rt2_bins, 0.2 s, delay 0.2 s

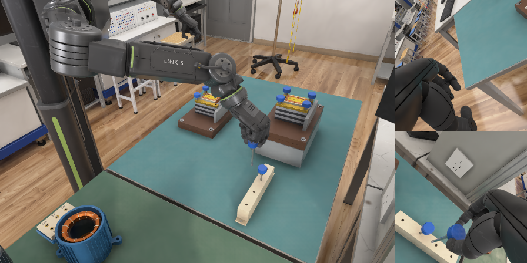R 537 -534 180, 0 0 -100, 80 -60 0, 11, tips 13 22 104, 14 53 105, 6 38 53, -8 36 47, -18 35 43. L 453 288 182, 0 0 -100, -93 38 0, 16, tips 14 -20 90, 14 -59 92, 5 -36 62, -8 -34 55, -18 -33 50. Base. Camera 354 -1074 617, 7 81 -58, 99 -11 -3

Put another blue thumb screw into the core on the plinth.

0 126 165 130 128 128 134 255 128 128 128 128 128 128 128 128 128 128 128 128 128 128 128 128 128 128 128 128 128 206 128 128 128 128 128 128 128 128 128 128 128 128 128 128 128 128 128 128
